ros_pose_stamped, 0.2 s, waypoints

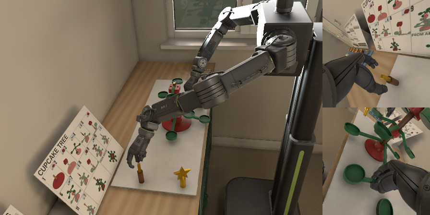R 445 -199 56, 0 0 -100, 50 87 0, 7, tips 12 30 104, 19 50 106, 5 50 105, -8 34 53, -17 33 48. L 588 417 140, 0 1 -100, -51 -86 -1, 58, tips 13 -4 104, 20 -75 106, 5 -75 105, -8 -33 56, -18 -33 50. Base. Camera 249 1221 991, 22 -79 -57, -97 -21 -8
right_pose: {position: {x: 0.4449, y: -0.1994, z: 0.0557}, orientation: {x: -0.258, y: -0.966, z: 0.000, w: 0.002}}
right_gripper: {position: 0.0072}
right_thumb: {thumb_x: 0.0124, thumb_y: 0.0303, thumb_z: 0.1043}
right_index: {index_x: 0.0194, index_y: 0.0500, index_z: 0.1059}
right_middle: {middle_x: 0.0047, middle_y: 0.0503, middle_z: 0.1047}
right_ring: {ring_x: -0.0079, ring_y: 0.0336, ring_z: 0.0531}
right_little: {little_x: -0.0172, little_y: 0.0327, little_z: 0.0482}
left_pose: {position: {x: 0.5876, y: 0.4173, z: 0.1405}, orientation: {x: -0.965, y: 0.262, z: 0.002, w: 0.003}}
left_gripper: {position: 0.0584}
left_thumb: {thumb_x: 0.0128, thumb_y: -0.0037, thumb_z: 0.1043}
left_index: {index_x: 0.0195, index_y: -0.0748, index_z: 0.1057}
left_middle: {middle_x: 0.0054, middle_y: -0.0746, middle_z: 0.1055}
left_ring: {ring_x: -0.0084, ring_y: -0.0334, ring_z: 0.0557}
left_little: {little_x: -0.0181, little_y: -0.0328, little_z: 0.0498}
base: {forward: 0.0000, left: 0.0000, turn_left: 0.000}

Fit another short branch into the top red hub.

right_pose: {position: {x: 0.4431, y: -0.1962, z: 0.1140}, orientation: {x: -0.230, y: -0.973, z: 0.000, w: 0.003}}
right_gripper: {position: 0.0000}
right_thumb: {thumb_x: 0.0142, thumb_y: 0.0449, thumb_z: 0.0989}
right_index: {index_x: 0.0183, index_y: 0.0413, index_z: 0.1027}
right_middle: {middle_x: 0.0045, middle_y: 0.0439, middle_z: 0.1021}
right_ring: {ring_x: -0.0079, ring_y: 0.0336, ring_z: 0.0514}
right_little: {little_x: -0.0165, little_y: 0.0327, little_z: 0.0468}
left_pose: {position: {x: 0.5874, y: 0.4175, z: 0.1406}, orientation: {x: -0.965, y: 0.262, z: 0.002, w: 0.003}}
left_gripper: {position: 0.0582}
left_thumb: {thumb_x: 0.0129, thumb_y: -0.0038, thumb_z: 0.1044}
left_index: {index_x: 0.0195, index_y: -0.0750, index_z: 0.1057}
left_middle: {middle_x: 0.0054, middle_y: -0.0742, middle_z: 0.1055}
left_ring: {ring_x: -0.0084, ring_y: -0.0333, ring_z: 0.0557}
left_little: {little_x: -0.0179, little_y: -0.0328, little_z: 0.0498}
base: {forward: 0.0001, left: 0.0000, turn_left: 0.000}
